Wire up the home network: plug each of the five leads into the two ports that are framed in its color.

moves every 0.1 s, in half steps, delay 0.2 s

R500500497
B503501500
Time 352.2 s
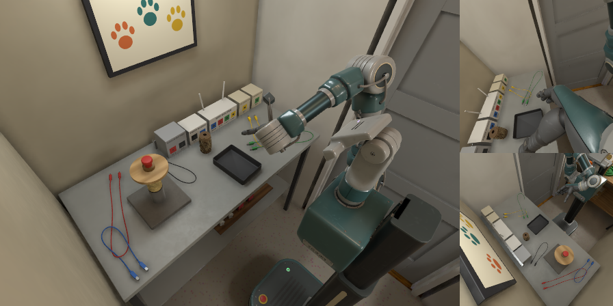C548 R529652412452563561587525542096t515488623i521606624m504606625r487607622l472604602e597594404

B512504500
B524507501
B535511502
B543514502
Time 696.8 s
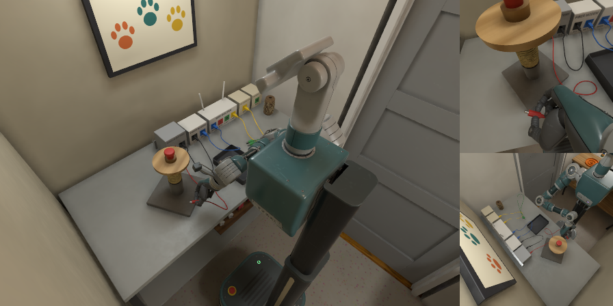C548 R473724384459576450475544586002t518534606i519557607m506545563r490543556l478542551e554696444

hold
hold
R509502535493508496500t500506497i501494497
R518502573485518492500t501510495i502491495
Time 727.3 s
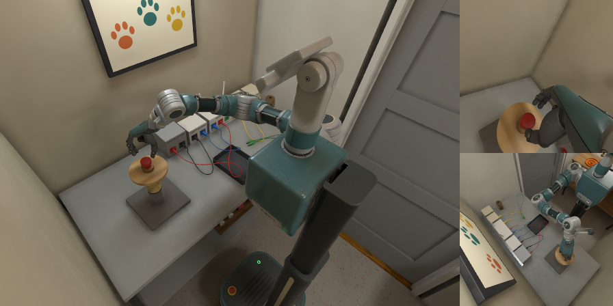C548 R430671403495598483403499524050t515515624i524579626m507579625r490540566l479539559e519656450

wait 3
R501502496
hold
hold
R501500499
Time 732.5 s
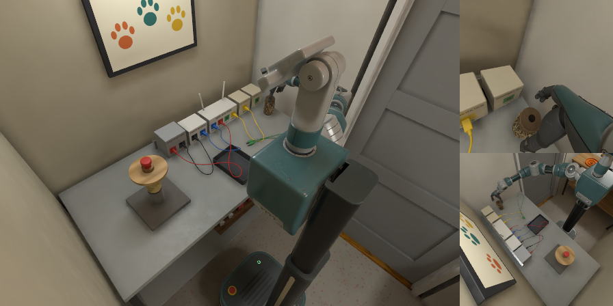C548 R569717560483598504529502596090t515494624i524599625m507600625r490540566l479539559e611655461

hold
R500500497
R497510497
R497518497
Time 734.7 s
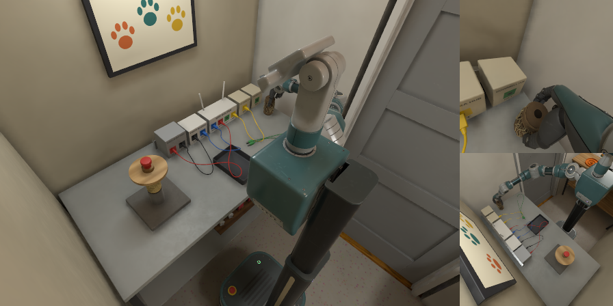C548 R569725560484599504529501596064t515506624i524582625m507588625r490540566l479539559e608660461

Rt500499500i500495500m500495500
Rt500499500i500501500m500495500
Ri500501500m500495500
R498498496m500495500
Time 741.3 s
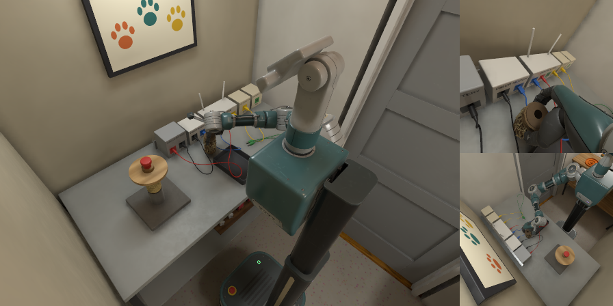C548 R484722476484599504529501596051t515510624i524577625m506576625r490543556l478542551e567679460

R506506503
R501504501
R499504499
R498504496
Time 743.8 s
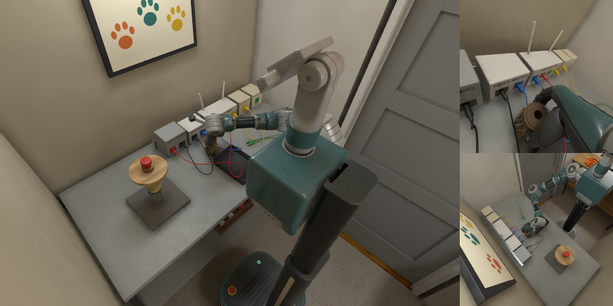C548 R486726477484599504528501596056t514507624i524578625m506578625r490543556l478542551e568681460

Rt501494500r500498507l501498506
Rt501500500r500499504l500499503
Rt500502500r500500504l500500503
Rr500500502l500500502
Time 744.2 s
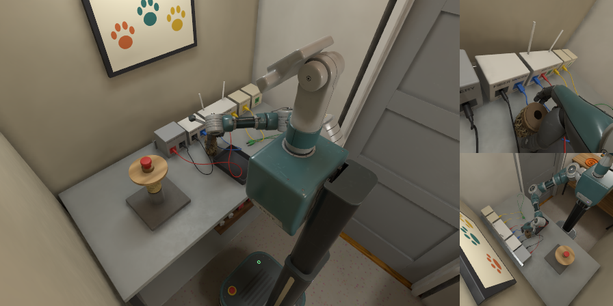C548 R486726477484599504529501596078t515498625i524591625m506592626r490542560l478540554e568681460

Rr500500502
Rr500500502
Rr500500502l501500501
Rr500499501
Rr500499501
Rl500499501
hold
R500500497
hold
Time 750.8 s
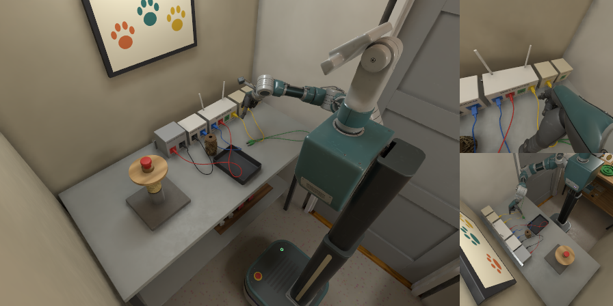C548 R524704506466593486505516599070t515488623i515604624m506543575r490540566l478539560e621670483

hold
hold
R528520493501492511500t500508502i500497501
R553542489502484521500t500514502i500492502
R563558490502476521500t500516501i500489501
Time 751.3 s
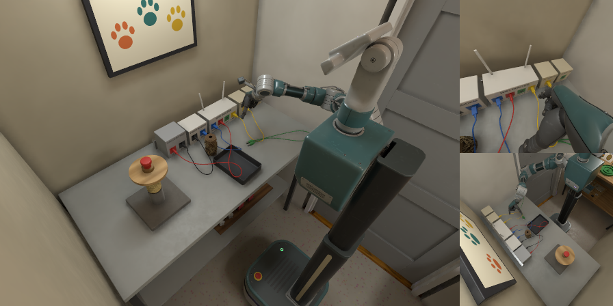C548 R524704506465593486504516599071t515488623i515606624m506543575r490540566l478539560e621670483

R553562489504470517500t500512500i500488501
R540556485506470514500t500509500i500489500
R533546479511470515500t500511500i500488500
R530540476512472516500t500514500i500489500
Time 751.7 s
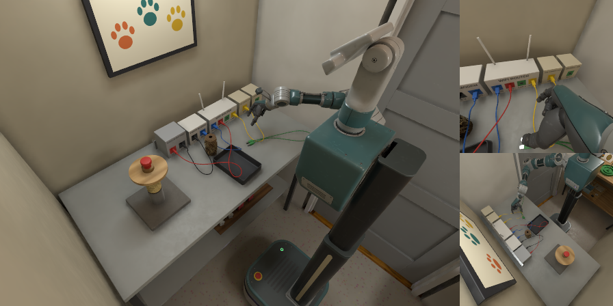C548 R536716503456587480483514598048t515505625i515592626m506543575r490540566l478539560e642669478

R530542476511474518500i500489500
R523552481508478515500t500509500i500488500
R516560485506484511500t500508500i500488500
R507560490503492506500t500500499i500497499m500500499r500500499
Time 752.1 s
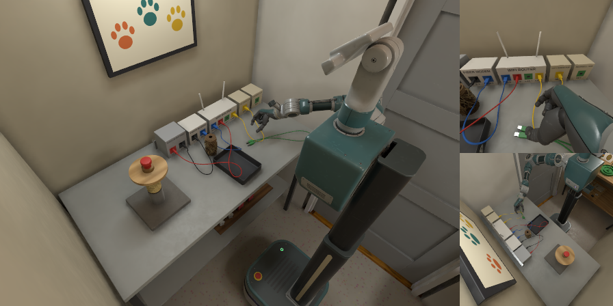C548 R542726499450584477463503593027t515519625i515578626m506543575r490540566l478539560e654665473

R503550494500496503500t501506498i501492498m500500498r500500498l501500498e494518495
R501528496t500503500i500496500m500501500r500500499l501500500e496508499
Rt500503500i500497500m501500500e500502500
Rt500506499i500494499m500500498r500500498l500501499
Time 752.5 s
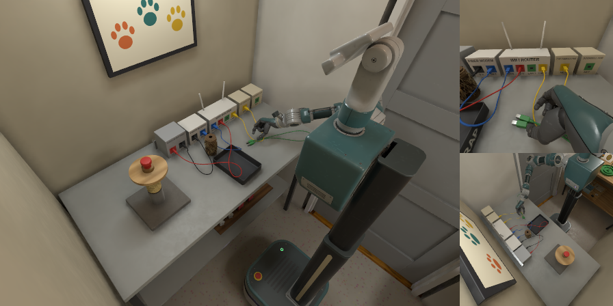C548 R544737497448582475457500590019t515523624i516570625m506543574r490540566l479539560e655669471

Rt500499500i499501500m500500501r500500501l500501500
Rt500503500i500497500m499500500r500500501
Rt499498501i499503501m500500502l500500501
R490500496t500499501
R474504496t500496500i500504500
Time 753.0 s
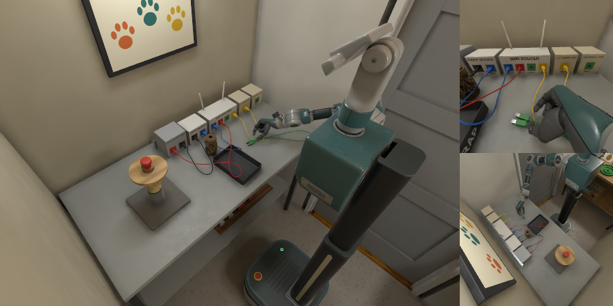C548 R544738497448582475457500590012t515528624i515566625m506543574r490540566l479540559e655669471

R463506493500502500500t500495500i500505500
R460506493t500495500i500505500
R460504493501502501500
R463504493t500498500
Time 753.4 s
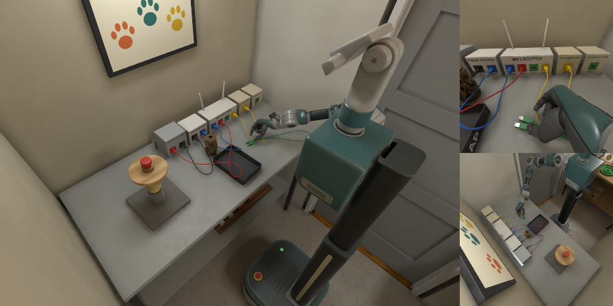C548 R541738497448582475457500590015t515526624i515568625m506543574r490540566l479540560e651673471

R471504493500502500500
R486502495
hold
hold
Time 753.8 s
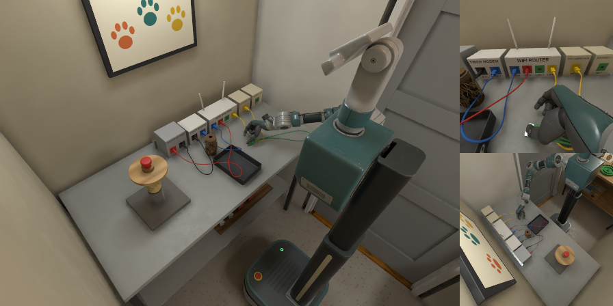C548 R532740496448582476458500591021t515522624i515572625m506543574r490540566l479540560e645679471

hold
R500502500
R500506503
R500508503
R500508500
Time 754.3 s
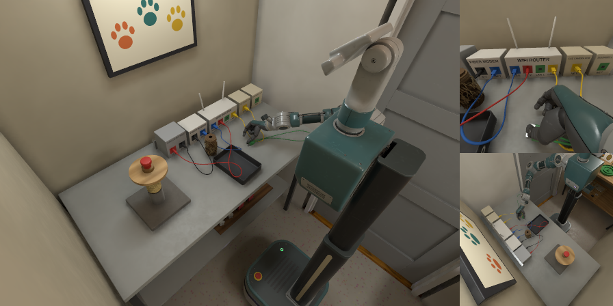C548 R532740496448582476459500591021t515522624i515572625m506543574r490540566l479540560e645679471

R500506497
R500504497
R501504499
R501506499
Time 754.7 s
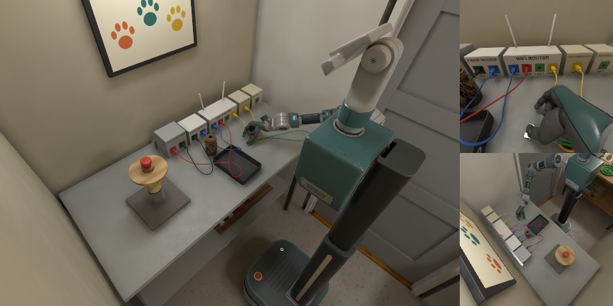C548 R532742497448582476459500591021t515522624i515572625m506543574r490540566l479540560e645680470

R500498497
R500496497
hold
hold
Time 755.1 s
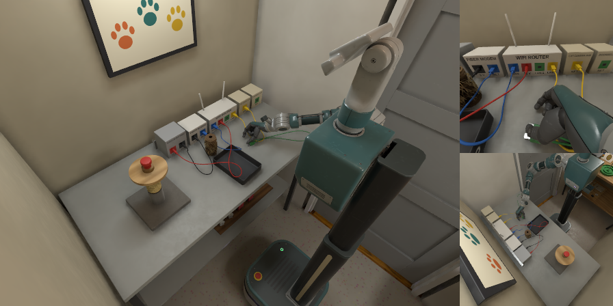C548 R532743497448582476459500591021t516522624i515572625m506543574r490540566l479540560e644680470

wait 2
R501498496
R502498491
R506498487
R509498484
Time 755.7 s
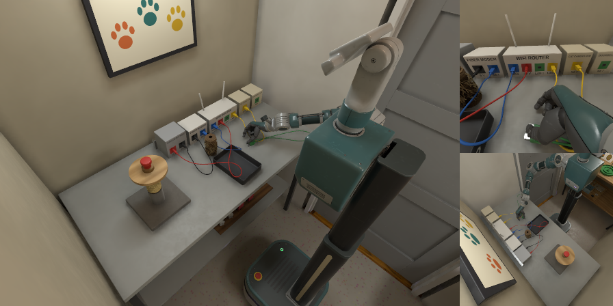C548 R532742497448582476459500591021t515522624i515572625m506543574r490540566l479540560e645680470

R511500483
R511500483
R509500484
R507500490
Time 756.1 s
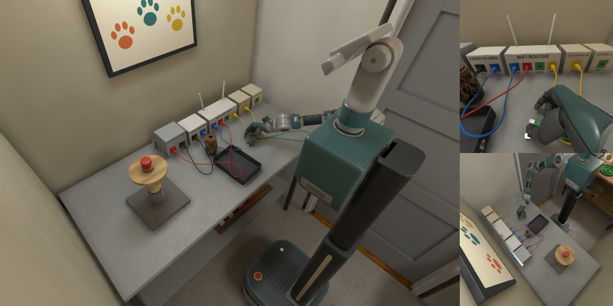C548 R533742495448582476459500591021t515522624i515572625m506543574r490540566l479540560e647680469

hold
Rt499499500
R500498497
Rt499502500i500498500
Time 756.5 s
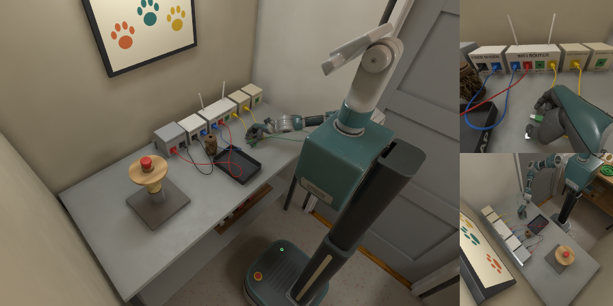C548 R535742493448582476459500591021t516522624i515572625m506543574r490540566l479540560e648680468

R497498497t500504500i500496500
R496500499501500499500i500496500
R496500502t500504500i500495500
R500502503i500497500m500500499
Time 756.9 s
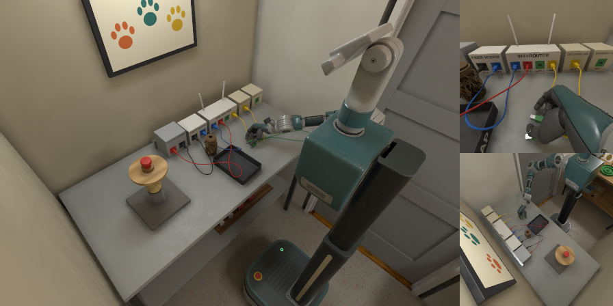C548 R534742493448582476459500591017t515524624i515570625m506543574r490540566l479540560e648680468

R503506503t500507499i500493499m500500498r500500498l500500498
R504508501t500499500i500499500m499500500r499500500l500499500
R509506502t500504499i500495499m500500499r500500499
R513504504t500498501i500502501m500500501r500500501
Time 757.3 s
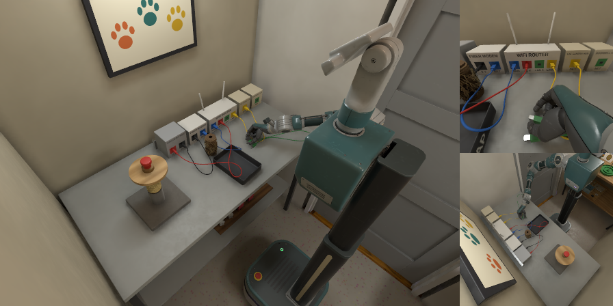C548 R535743494448582476459500591010t515529624i515564625m506543573r490540565l478540559e647680468

R510502504
hold
hold
Rt499499500
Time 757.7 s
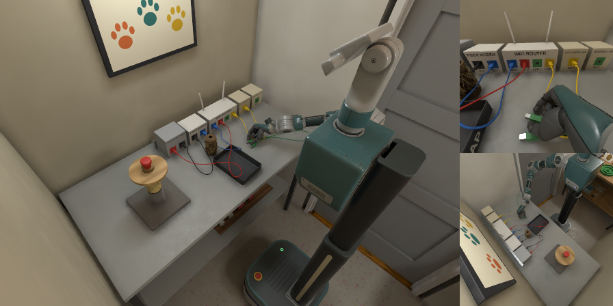C548 R536744495448582476459500591011t515528624i516565626m506543574r490540566l478539559e648679468

hold
R504498498
R511498499t499499500
R513500501t500499500
hold
R501502499
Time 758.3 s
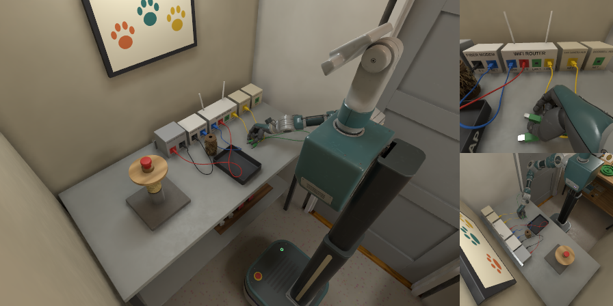C548 R537744495448582476459500591012t515528624i516566626m506543574r490540566l478539559e649679468

R500502497
R500504497
Rt499500500
R500498497
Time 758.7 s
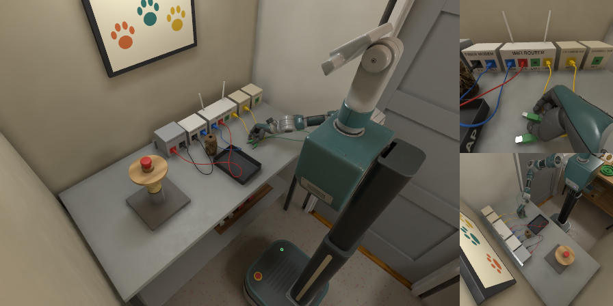C548 R538745495448582476459500591012t515527624i516566626m506543574r490540566l478539559e650678468

Ri499501499
hold
Ri499500500
hold
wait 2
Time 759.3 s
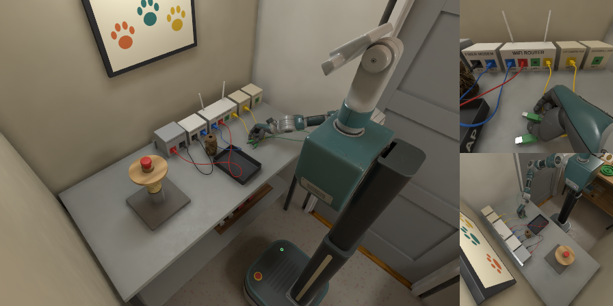C548 R538745495448582476459500591013t515527624i515566625m506543574r490540566l478539559e650678468

Rt500503500i501496500
Rt500505500i501493500
Rt500505500
Rt500505500i501493500
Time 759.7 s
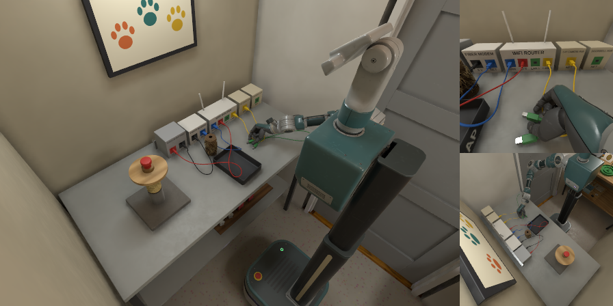C548 R538745495448582476459500591010t515529624i515564626m506543574r490540566l478539559e650678468

Rt500505500i501494500
Rt500505500i501494500
Rt500505498i500494497
Rt501514495i502485494m500500498r500501498l501501498
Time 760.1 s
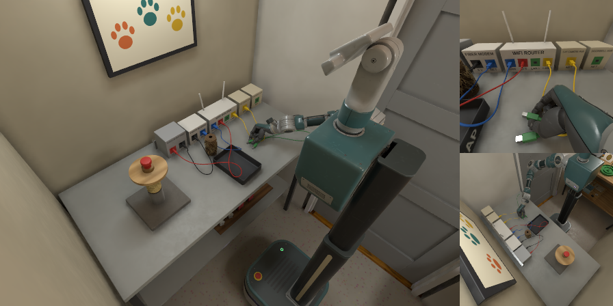C548 R538745495448582476459500591003t515533625i516558627m506543574r490540566l478539559e650678468

Rt502521491i504479490m500500497r500500497
Rt501514495i502487495m500500497l501501497
Rt501510497i502490496m500500497r500500497
Rm500500497r500500497l501500498
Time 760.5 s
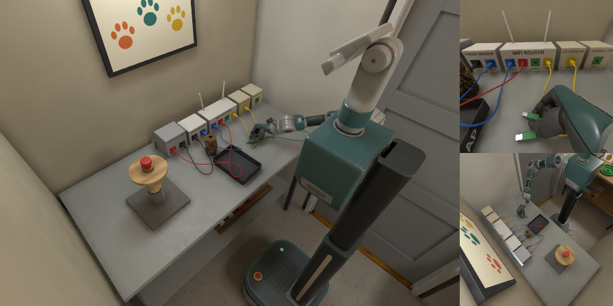C548 R538745495448582476459500591000t515534624i516556625m506544572r490540564l479539558e650679468

Rm500500497r500500497l500500498
Rm500500497r500500497l500500498
hold
Rm500500497r500501497l500501498
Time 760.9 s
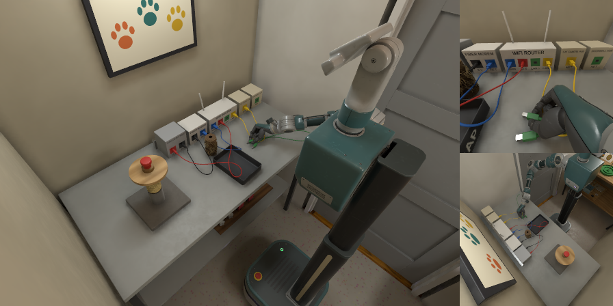C548 R538745495448582476459500591001t515534624i516556625m506544569r490540561l479540555e650679468

R500494497t502513496i502487496m500500497l500501498
R500472497499502501500t502518494i503483493m500500497l500501498
R500448500494504500500t502519493i503482492m500501498r500501499
R497434503484510499500i503481492m500501498l500501499
R495436506474514498500r499501499
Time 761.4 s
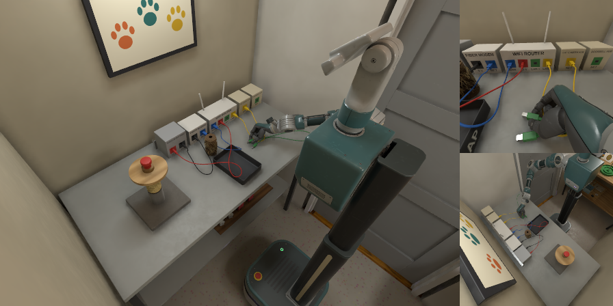C548 R538743495448582476459500591001t515534624i517556626m506544565r490541557l478541552e650678468

R492450509469518499500
R493466510467520500500t504518494r499501499
R493478510466520502500t506518494i497481492
R493486510468520503500t507518494
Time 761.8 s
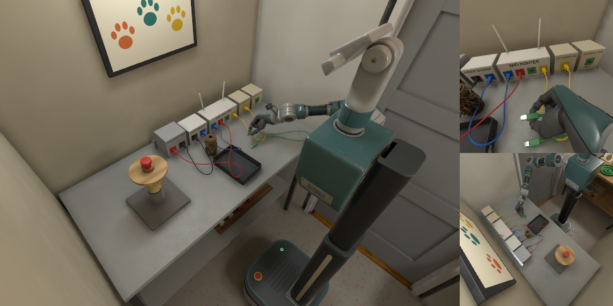C548 R537730497445578469469516594000t513536623i522555626m506545563r490542556l478542551e650671473

R492490512469520504500t508518494i496481491
R492494512469520504500t509517494i494480490
R489494515469518504500
R488496516468518506500t511519493i499480491
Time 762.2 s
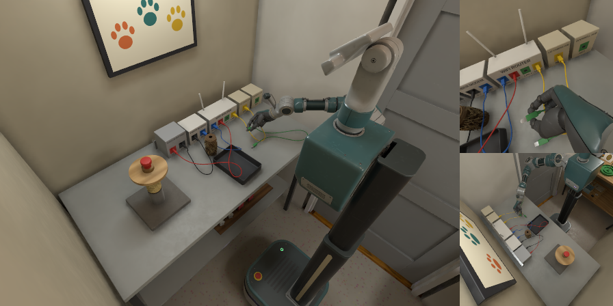C548 R536727500438568460483538591000t512537623i526554626m506545563r489542556l478542551e648670474

R488498519468520506500i502483492
R487500520468520506500t504521492i503483493
R483502525468518506500
R480506528468518506500t498519493
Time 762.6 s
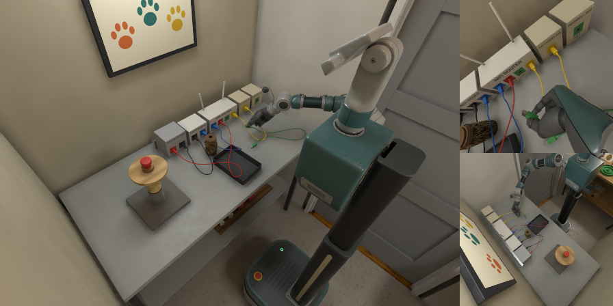C548 R533726503430555455493558581001t521534624i516555625m506545563r489542556l478542551e645672475

R477508531466518507500
R477510534468518509500
R479510532469518507500i503481492
R479510529468520506500
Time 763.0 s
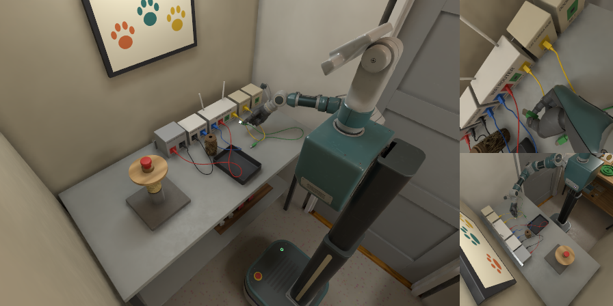C548 R528726510421540454500576565001t520535624i516557626m506545563r489542556l478542551e638676476

R480506525469520504500
R484504521469522504500
R488500513471522506500t499518494i504480492e479506502
R489500509471524506500
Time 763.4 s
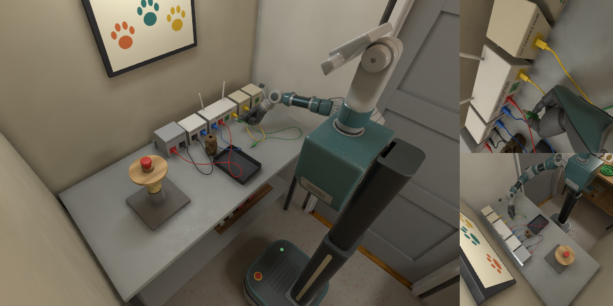C548 R524728517413525458504589545001t519535624i516557626m506545563r489542556l478542551e630680476

R492498506471524506500
R492502503471524506500t503518493i497479490
R490512505472524507500
R489526506476524508500t509517493
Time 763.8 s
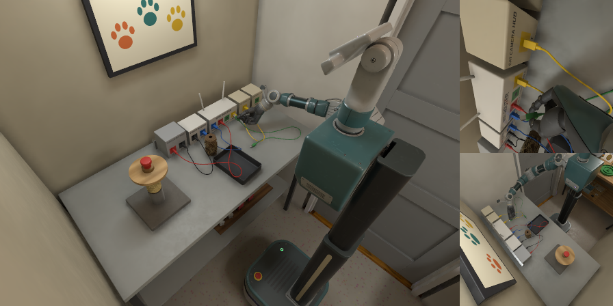C548 R521728520406513470506597523000t513536624i525555626m506545563r489542556l478542551e627682476

R488538508483518506500t510520493i502482492
R488544508490510505500t503521493i504481492
R490530505
hold
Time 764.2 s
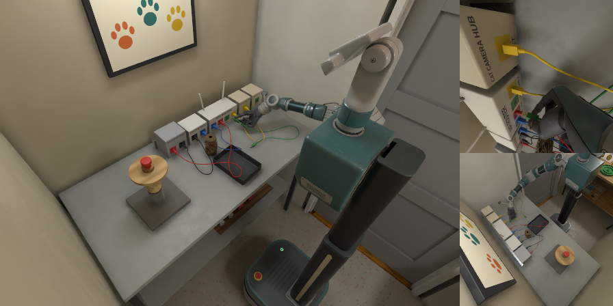C548 R518733522401504484504600505002t517533624i516555625m506545563r489542556l478542551e624686473

hold
hold
hold
hold
